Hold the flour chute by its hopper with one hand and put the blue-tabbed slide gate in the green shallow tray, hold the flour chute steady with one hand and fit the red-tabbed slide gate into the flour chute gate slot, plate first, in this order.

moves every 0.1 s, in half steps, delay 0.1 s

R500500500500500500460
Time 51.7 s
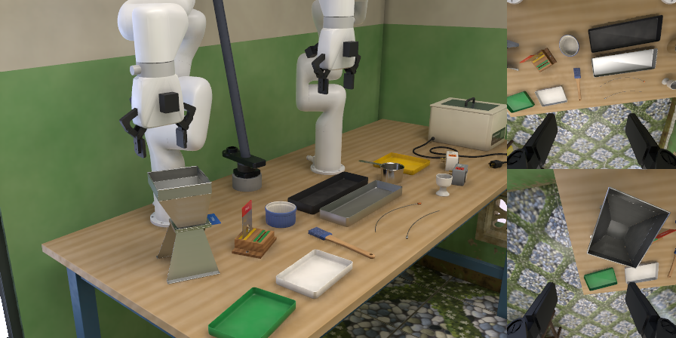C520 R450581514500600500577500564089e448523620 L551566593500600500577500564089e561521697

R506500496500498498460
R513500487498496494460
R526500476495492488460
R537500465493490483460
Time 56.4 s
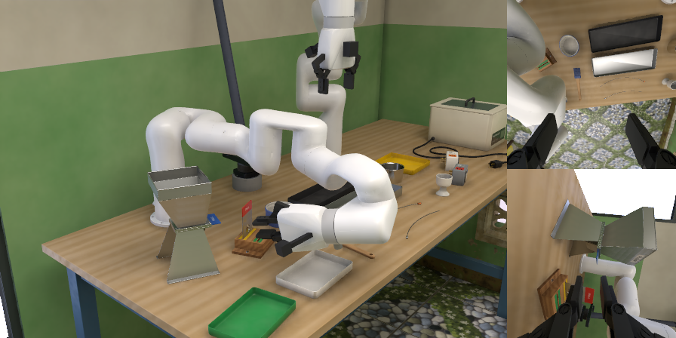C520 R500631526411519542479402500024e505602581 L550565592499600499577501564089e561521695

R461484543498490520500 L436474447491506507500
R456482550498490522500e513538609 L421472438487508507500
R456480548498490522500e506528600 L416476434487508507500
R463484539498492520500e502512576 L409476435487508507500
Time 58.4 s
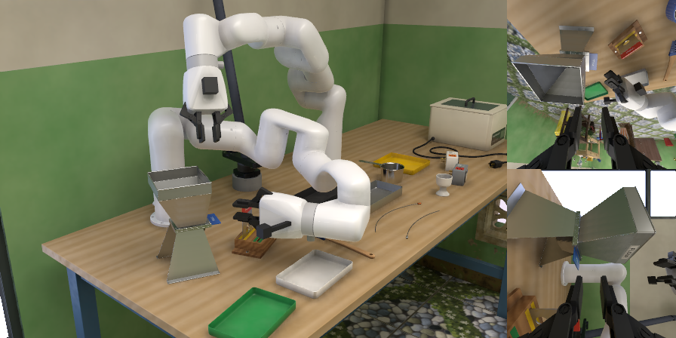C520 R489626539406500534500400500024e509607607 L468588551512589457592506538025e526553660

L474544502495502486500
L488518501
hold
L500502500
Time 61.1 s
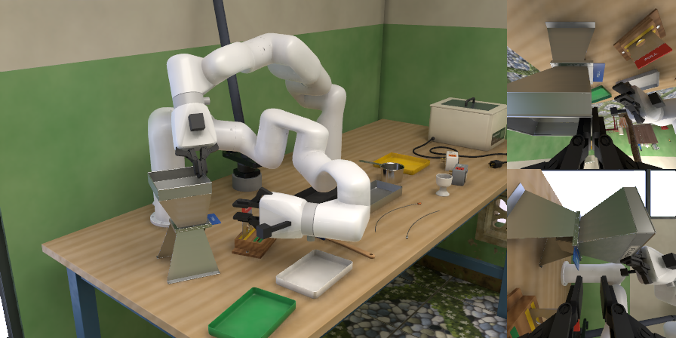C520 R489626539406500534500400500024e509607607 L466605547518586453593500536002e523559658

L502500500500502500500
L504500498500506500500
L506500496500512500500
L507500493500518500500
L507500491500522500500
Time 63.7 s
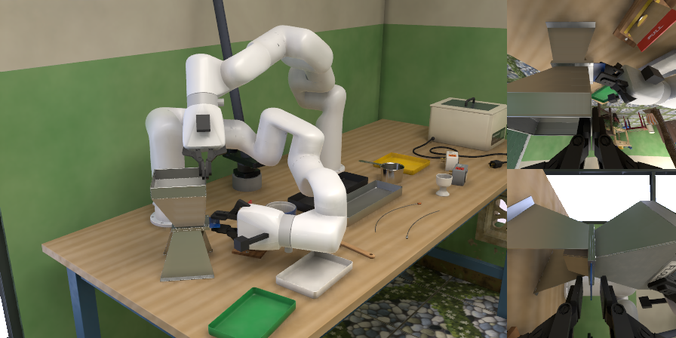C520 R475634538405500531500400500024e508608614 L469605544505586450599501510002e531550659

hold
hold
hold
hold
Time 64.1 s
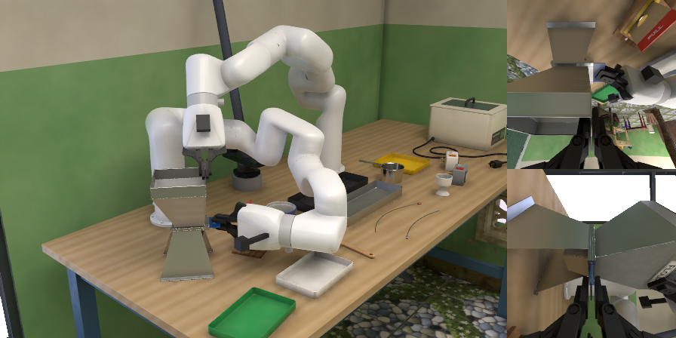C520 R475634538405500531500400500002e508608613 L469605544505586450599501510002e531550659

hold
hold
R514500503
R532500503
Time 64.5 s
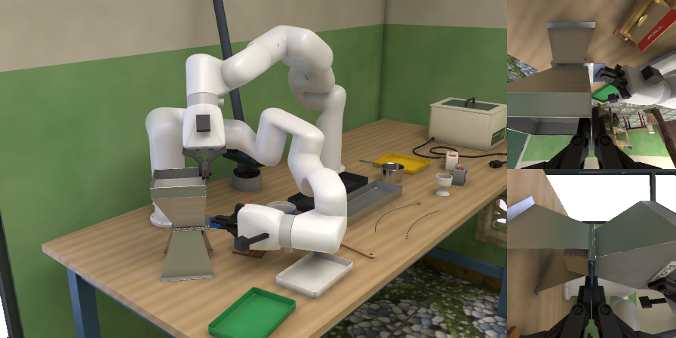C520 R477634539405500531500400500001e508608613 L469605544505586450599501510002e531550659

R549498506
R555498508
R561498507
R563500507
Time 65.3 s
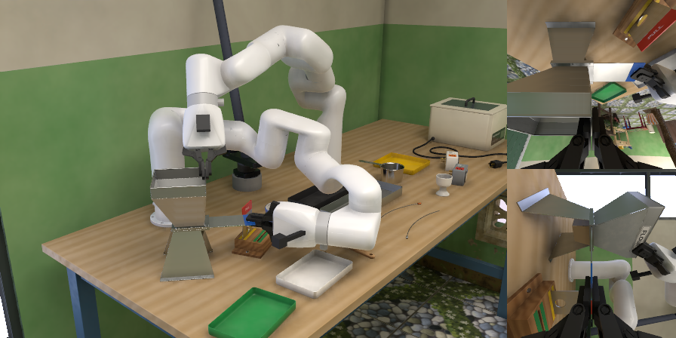C520 R500633541405500531500400500001e509606602 L469605544505586450599501510002e531550659

R522500502
hold
hold
hold
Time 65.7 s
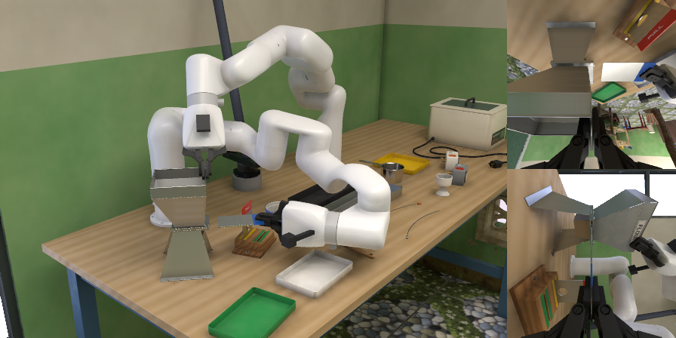C520 R501634542405500531500400500001e509606599 L469605544505586450599501510002e531550659

Re498514502
Re494534502
Re490550503
Re486556499
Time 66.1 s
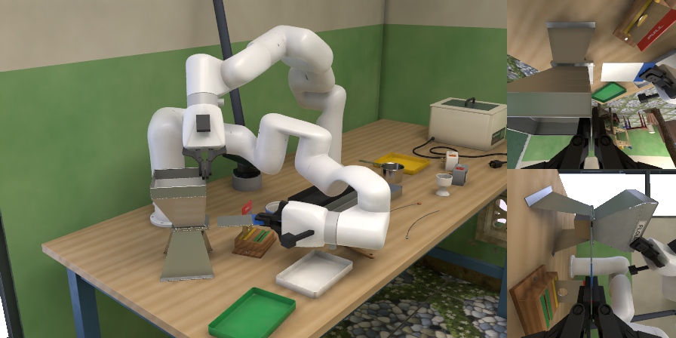C520 R501634541405500531500400500001e508611600 L469605544505586450599501510002e531550659

Re484554495
Re487540493
hold
hold
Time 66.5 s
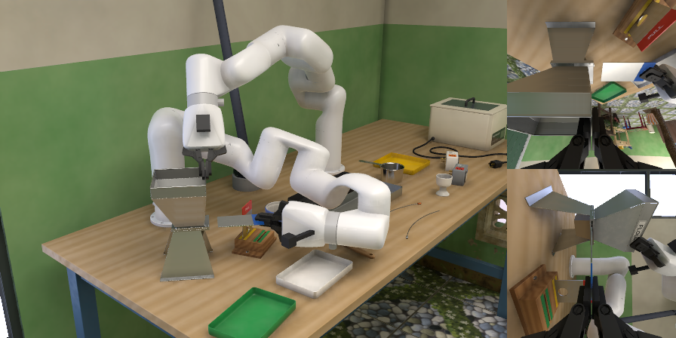C520 R501634542405500531500400500001e505619599 L469605544505586450599501510002e531550659

hold
R499500488502496498500
R498498474505490494500
R496498454509482485500e511470513
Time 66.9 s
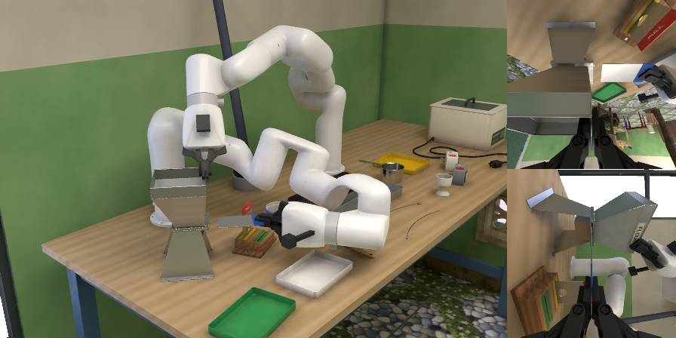C520 R501633539404501528498400498001e505619599 L469605544505586450599501510002e531550659

R495498440511476481500e516452521
R496498430512472479500e516442523
R496500428514470477500e512452523
R496498426516470477500e508466521
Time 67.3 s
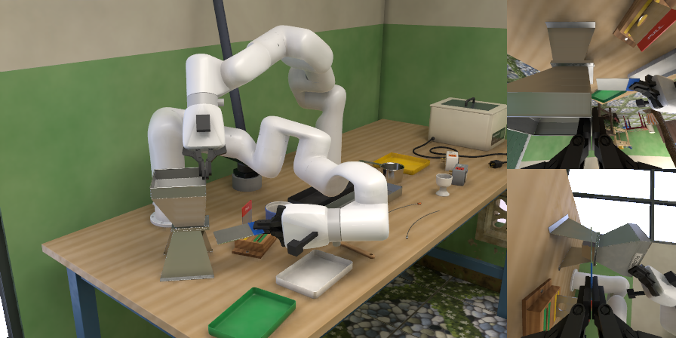C520 R500633526402513513485402488001e508609602 L469605544505586450599501510002e531550659

R496498424516468475500
R496498424514468477500
R496498424514468477500
R496498424514470477500
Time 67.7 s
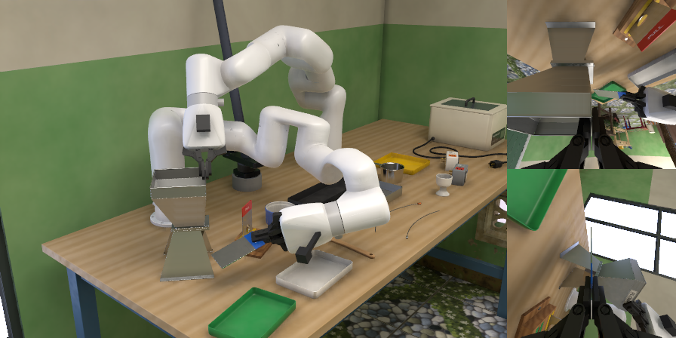C520 R499633509405531494472408472001e509604605 L469605544505586450599501510002e531550659

R498498424514470475500e503476510
R496498426514470475500e502478506
R498498426514468477500
R496496424514468477500
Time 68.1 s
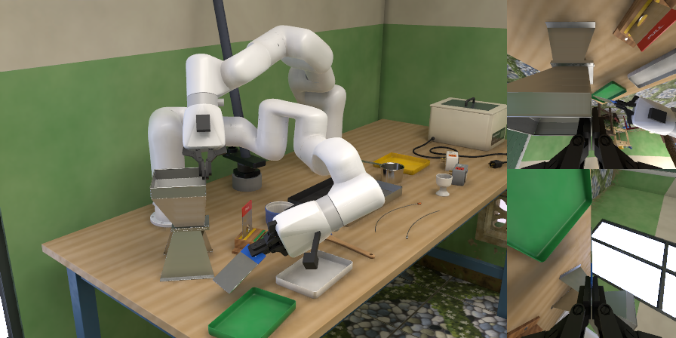C520 R498633496413545481465416459001e510599605 L469605544505586450599501510002e531550659

R498498426514470477500
R496498430514472477500
R497498434512472477500
R496498448509478483500
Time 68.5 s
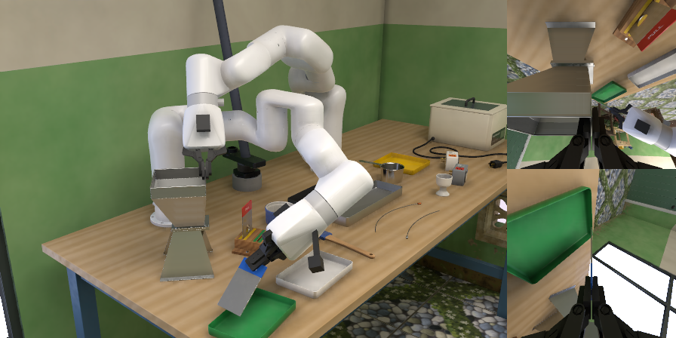C520 R497633482426560471462426444001e510591602 L469605544505586450599501510002e531550659

R499498464507484487500e499486488
R503500482e500496494
R499498492
hold
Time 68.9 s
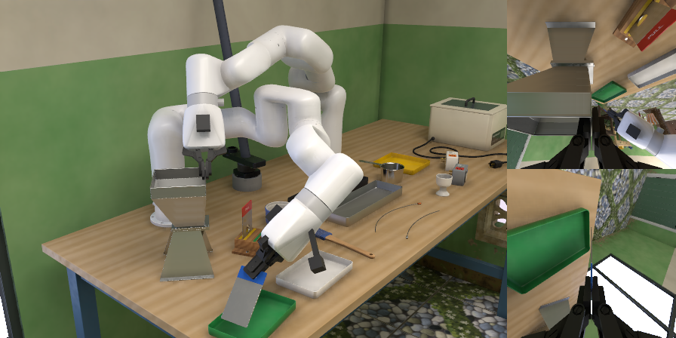C520 R497632478431565468462430439001e509589600 L469605544505586450599501510002e531550659

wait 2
R500510500
R498522500
R498532500
R498532500
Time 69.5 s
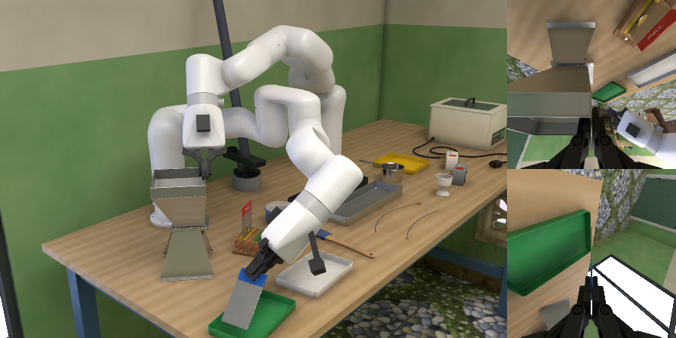C520 R497636478431565468462430439001e510590600 L469605544505586450599501510002e531550659

R500530500500502500500
R498526500500502500524
hold
R500504498
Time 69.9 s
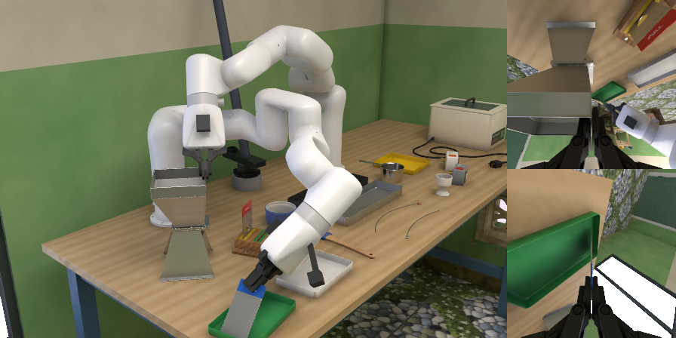C520 R497641478431565469462430439003e510592599 L469605544505586450599501510002e531550659

R498496496
R498496496
R502508502
R507524511
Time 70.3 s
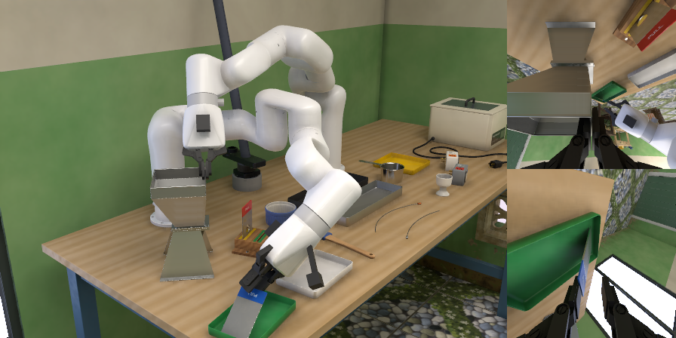C520 R497641477431565469462430439030e509592599 L469605544505586450599501510002e531550659

R512538519e501522514
R512538519
R509540517
R509538515
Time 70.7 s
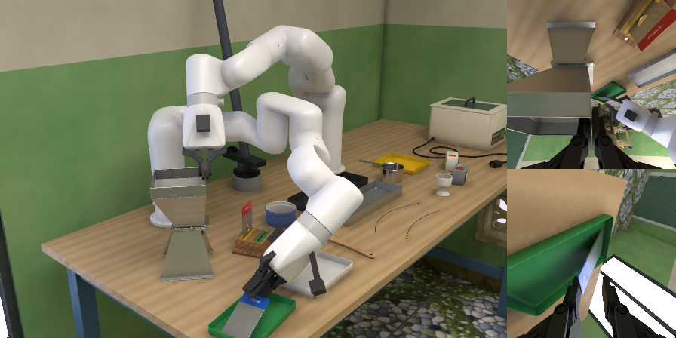C520 R499647480431565469462430439030e510596601 L469605544505586450599500510002e531550659

R514532519
R520516522
R526504526
R526494526
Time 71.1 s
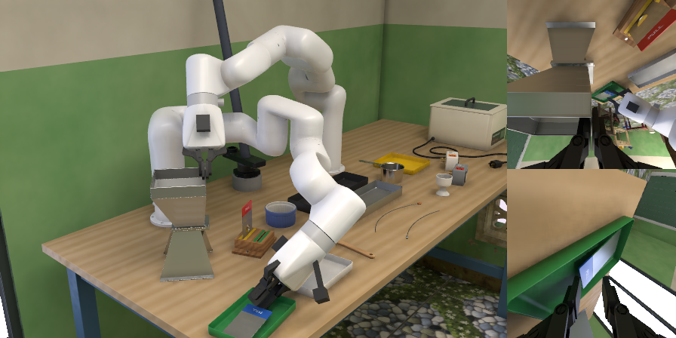C520 R502653485431565469462430439030e510597604 L469605544505586450599501510002e531550659

R522466518e501492512
R519442511
R515436507
R508452505
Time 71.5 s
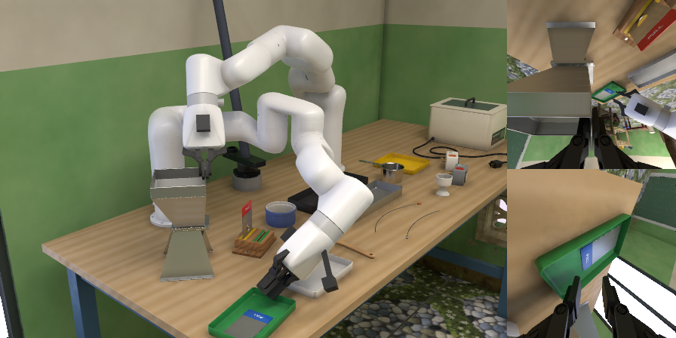C520 R506645488431565468462430439030e510593606 L469605544505586450599501510002e531550659

R506474504
hold
R500500500
hold
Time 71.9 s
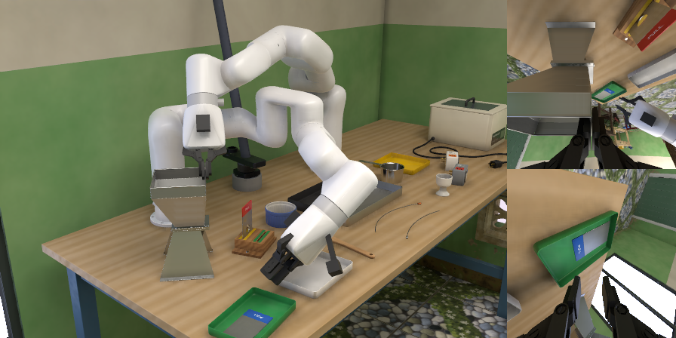C520 R507640488431565469462430439030e510592606 L469605544505586450599501510002e531550659

hold
L500500500500502500519
hold
hold
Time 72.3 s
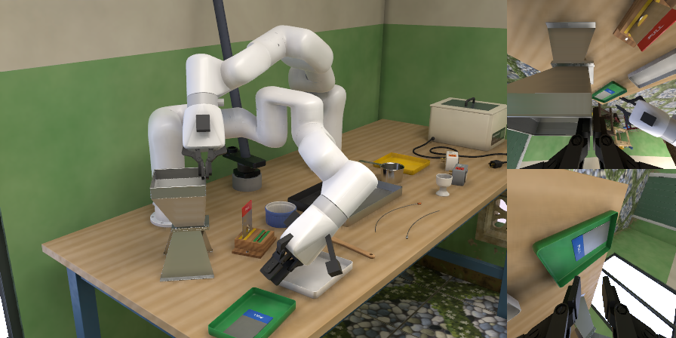C520 R507640488431565469462430439030e510592606 L468605544504586450600501509011e531550659

hold
hold
hold
L500490504
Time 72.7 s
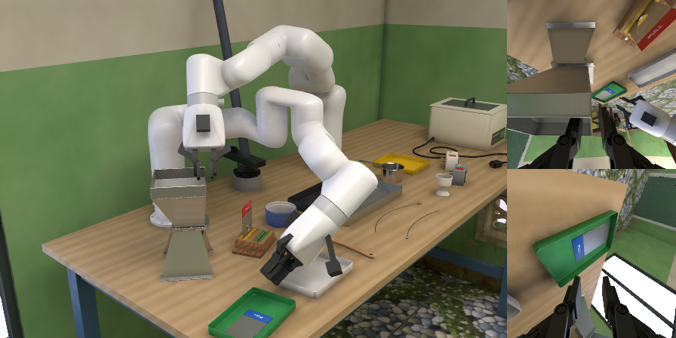C520 R507640488431565469462430439030e510592606 L469605544504586450600500509025e532550659

L499476514
L498454524500498500500
L501440536500494500500
L512430545502484504500e505460540
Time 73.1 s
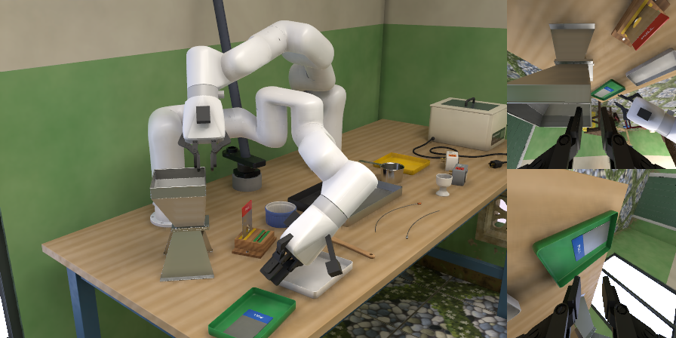C520 R507640488431565469462430439030e510592606 L469596550505586450599501512025e533546662

L526420552503472508500
L539418555503464510500
L543424557503460510500
L541430559503460510500
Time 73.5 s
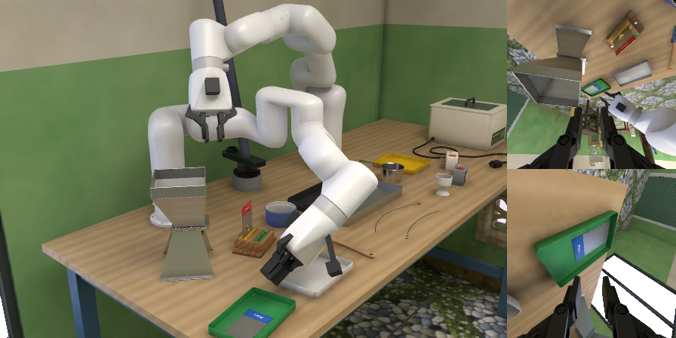C520 R507640488431565469462430439030e510592606 L476580560511587453593508535025e536537671

L541436559503460510500
L543438559503460510500
L541442559503460510500
L539446559503460510500
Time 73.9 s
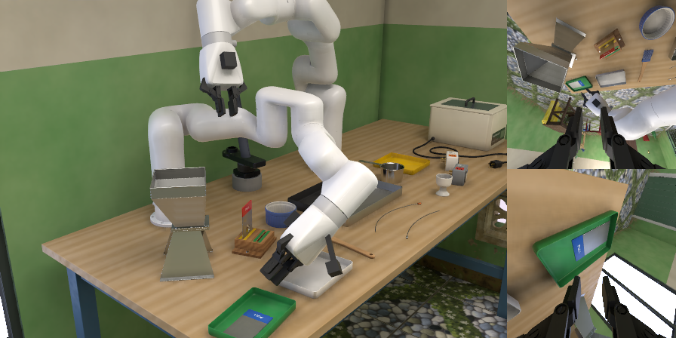C520 R507640488431565469462430439030e510592606 L483569571516589457582513556025e540530679

L541448557503460510500
L541452557503460510500
L541454559503460510500
L539456559503460510500
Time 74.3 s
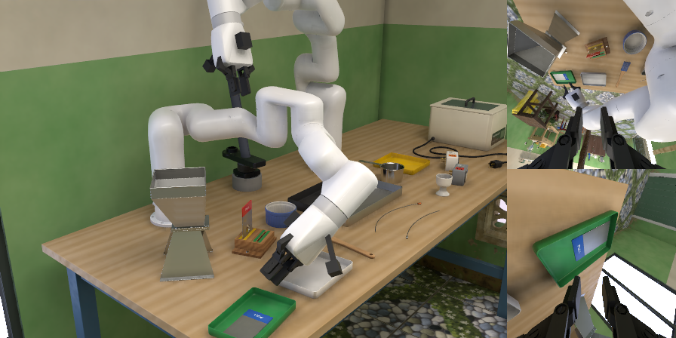C520 R507640488431565469462430439030e510592606 L492558583520591463560518578025e544526686

L541458559505460510500
R508498495498502500500 L541458559505460510500
R521494486496504500500 L541460559503460510500
R538490477494506498500 L539462555503462510500
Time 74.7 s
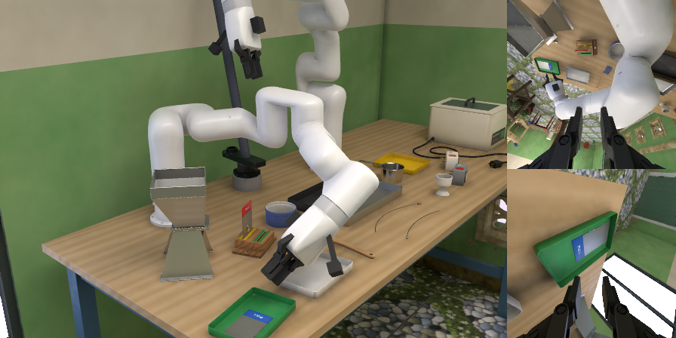C520 R509640486430565469461429441030e510592604 L500550595523593470535521591025e548524692

R553488466492510499500 L538466553503462510500
R557488465490510499500 L534472545503468508500
R544490470492510499500 L523478534502476506500
R529494482496506498500 L514490521502486504500
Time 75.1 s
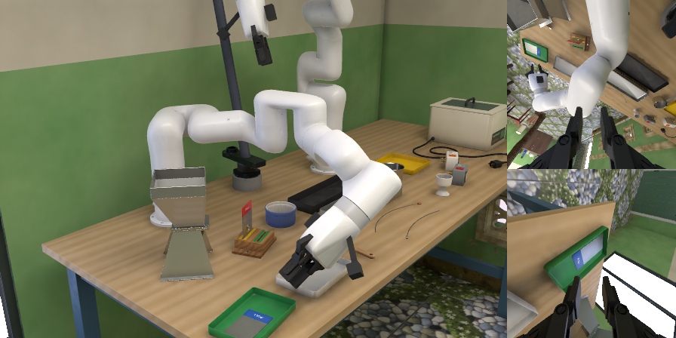C520 R519637480429563469457426448030e508592591 L506545603523594476515521597025e552522696

hold
hold
R502500500
hold
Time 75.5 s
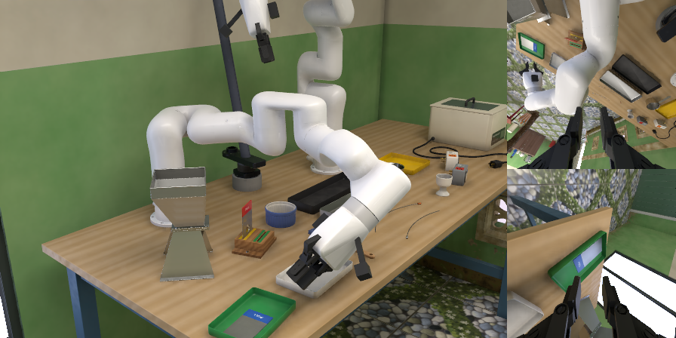C520 R520637480429564470456426448030e508592588 L507545604523595477514521597025e552522697

hold
hold
R488500495500506496500
R457502483499520490500
R411506469500540480500e487462457
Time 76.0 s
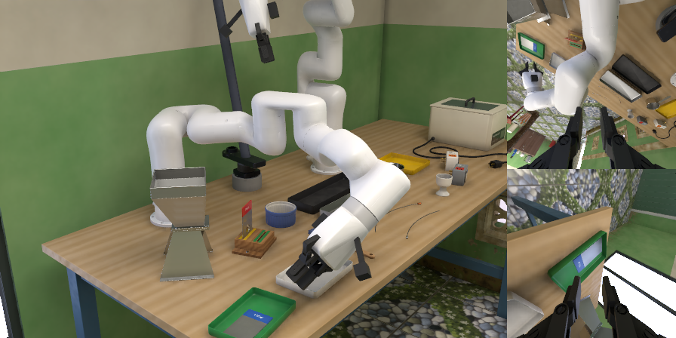C520 R515637478429567476449428453030e507591587 L507545604523595477514521597025e552522697

R371510464502560470500e473432434
R343512468501578462500e453406415
R330512484500592456500e428386405
R336508503502600454500e402372408
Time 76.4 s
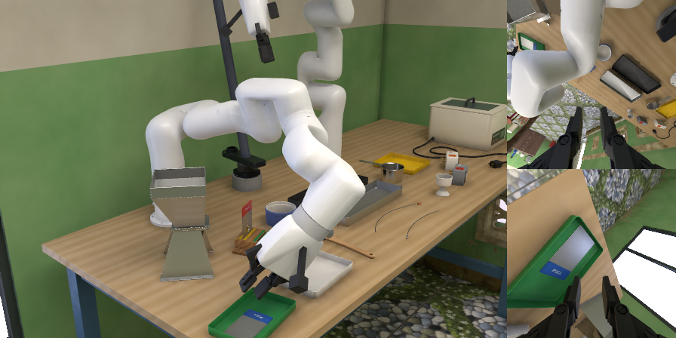C520 R484640473446583511416447492030e499574571 L507545604523595477514521597025e552522697

R357492522502604454500e375362420
R388470533503602458500e353362444
R413440535499596462500e339364475
R439408535495586466500e340374511
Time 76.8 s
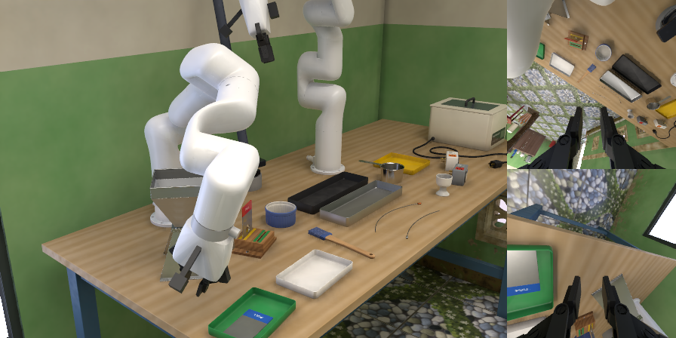C520 R464635478483592534416468544030e472548559 L507545604523595477514521597025e552522697

R453386534492574473500e351390544
R459376533488564481500e371408567
R466378531487552489500e398430580
R470392530488544495500e424448580
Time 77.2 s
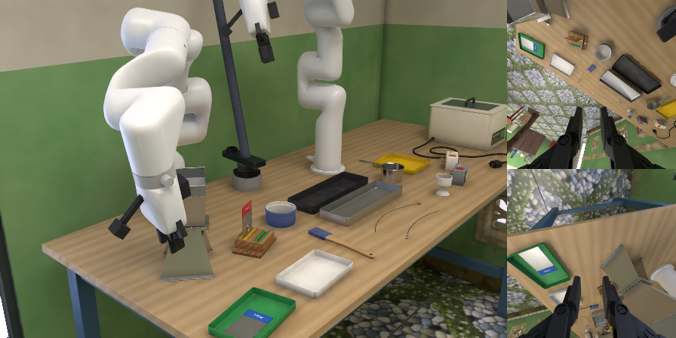C520 R454609486512596526445484582030e446529571 L507545604523595477514521597025e552522697

R476414528490532497500e449464570
R484444521492522499500e470480549
R491472511
R496490504500504500500
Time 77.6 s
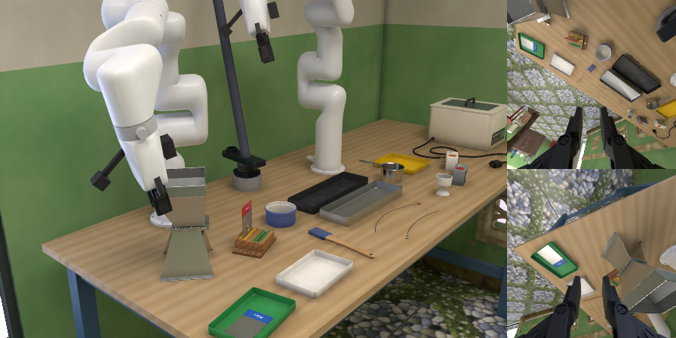C520 R452599489515597520456489589030e438523583 L507545604523595477514521597025e552522697

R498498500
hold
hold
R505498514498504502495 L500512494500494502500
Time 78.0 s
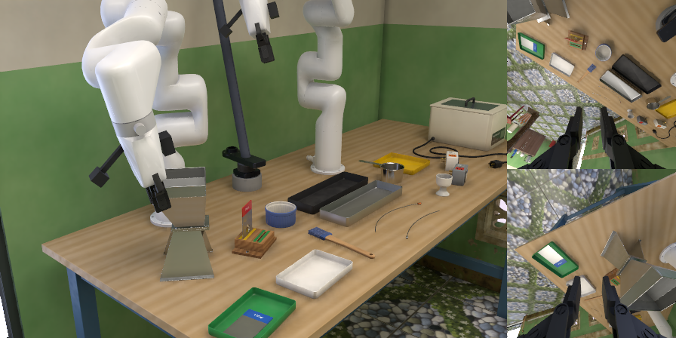C520 R451599489515597520457489590030e438523582 L507545604523595477514521597025e552522697

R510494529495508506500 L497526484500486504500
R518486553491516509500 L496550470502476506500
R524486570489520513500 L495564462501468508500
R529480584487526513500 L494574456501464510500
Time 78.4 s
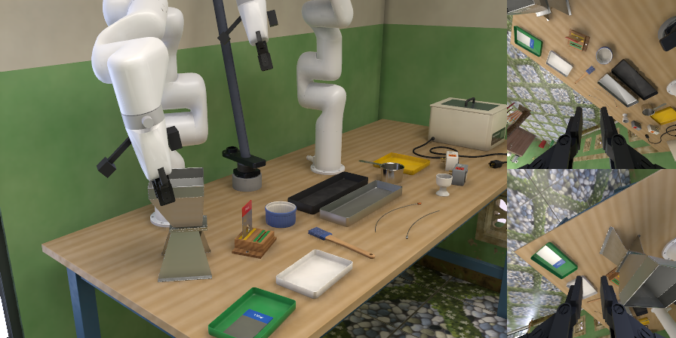C520 R454597499512598514466491594025e436521595 L506553599522596481499520598025e550523693

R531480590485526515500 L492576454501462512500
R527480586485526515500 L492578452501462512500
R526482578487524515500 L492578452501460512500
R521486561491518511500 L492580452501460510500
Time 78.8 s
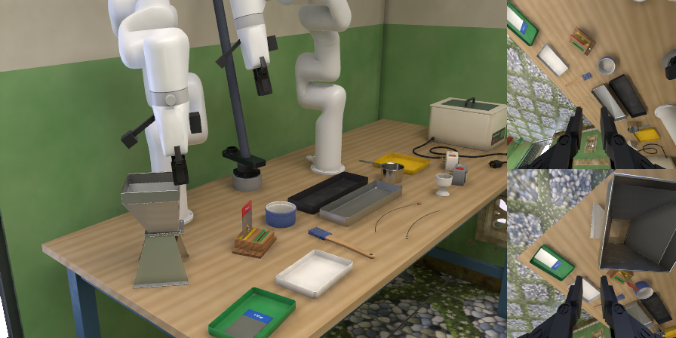C520 R461593517502600501486499599025e429521616 L504570588519597488468518593025e547525686

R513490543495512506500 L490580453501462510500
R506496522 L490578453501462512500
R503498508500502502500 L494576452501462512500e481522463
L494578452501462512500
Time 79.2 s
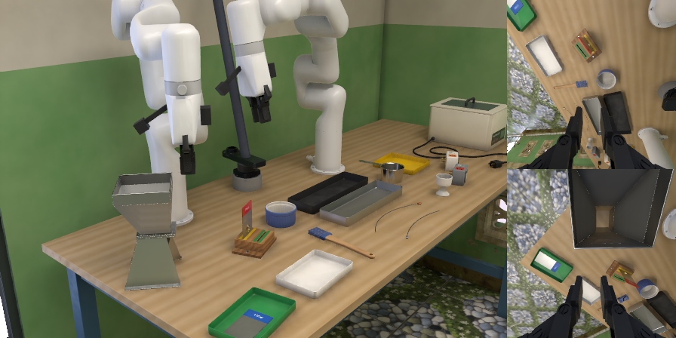C520 R462592521500600500490500599025e428522622 L503584580515599493446514583025e544530678

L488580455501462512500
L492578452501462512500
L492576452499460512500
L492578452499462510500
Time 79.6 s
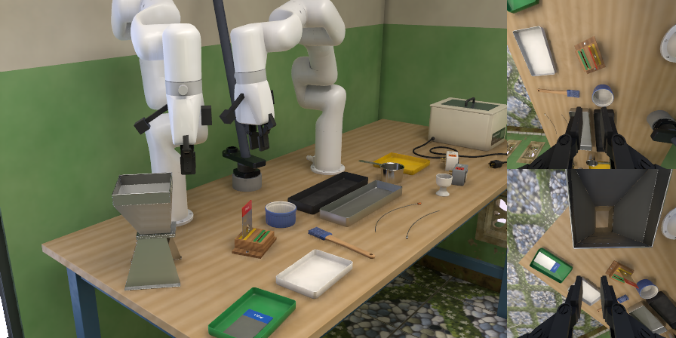C520 R462592521500600500490500599025e428522622 L501600571509600498425508566025e540536669

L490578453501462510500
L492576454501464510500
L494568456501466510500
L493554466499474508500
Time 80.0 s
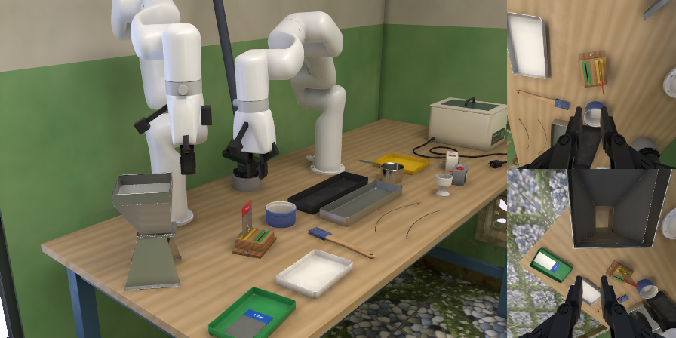C520 R462592521500600500490500599025e428522622 L499615562503600500411503545025e538545660

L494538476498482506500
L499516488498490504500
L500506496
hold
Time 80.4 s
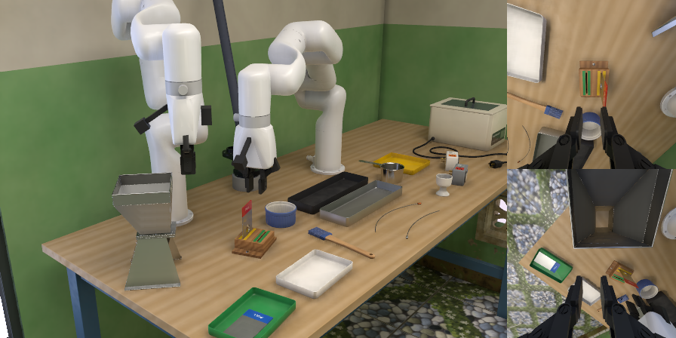C520 R462592521500600500490500599025e428522622 L498620559500600500407500536025e538547658

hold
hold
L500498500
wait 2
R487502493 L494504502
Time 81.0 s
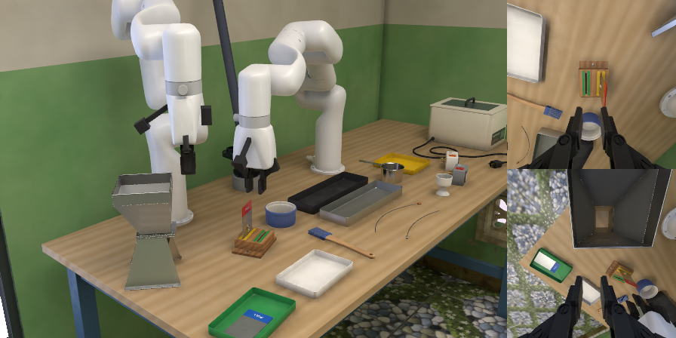C520 R462592521500600500490500599025e428522622 L498620559500600500407500537025e538547658

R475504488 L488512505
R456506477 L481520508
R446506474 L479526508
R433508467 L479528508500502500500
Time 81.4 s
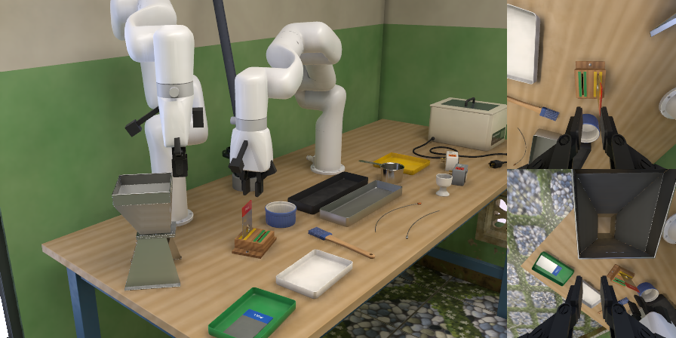C520 R454593517500600500490500599025e428522620 L495623560500600500407500537025e536548658

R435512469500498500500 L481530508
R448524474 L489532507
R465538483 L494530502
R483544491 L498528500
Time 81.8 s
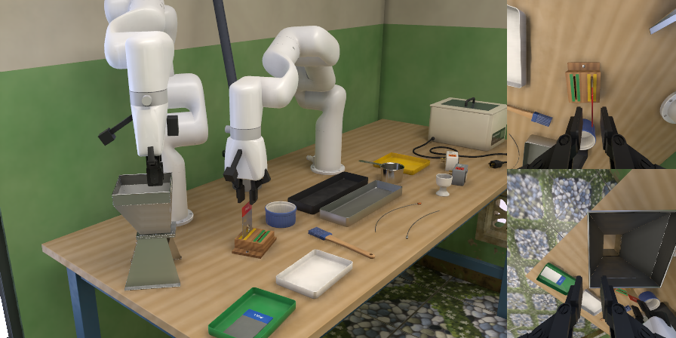C520 R444597512500600500489500599025e429521617 L492629561500600500407500538025e535549658

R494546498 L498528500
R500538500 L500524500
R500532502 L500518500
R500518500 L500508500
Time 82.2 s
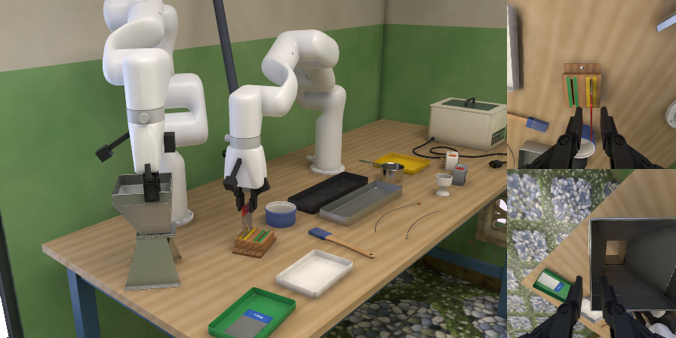C520 R443606512500600500489500599025e430521615 L492634561500600500407500538025e535550657

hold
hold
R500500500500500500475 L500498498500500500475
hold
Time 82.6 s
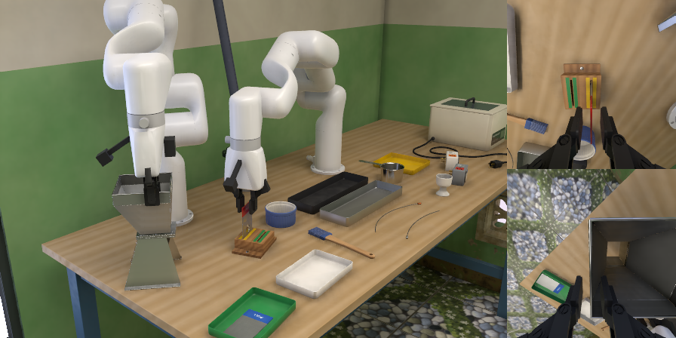C520 R443606512500600500489500599022e430521615 L492634561500600500407500538025e535550657

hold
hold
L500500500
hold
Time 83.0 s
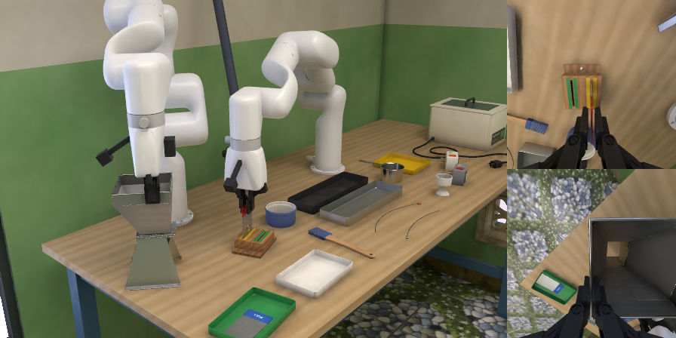C520 R443606512500600500489500599002e430521615 L492634561500600500407500537002e535550657

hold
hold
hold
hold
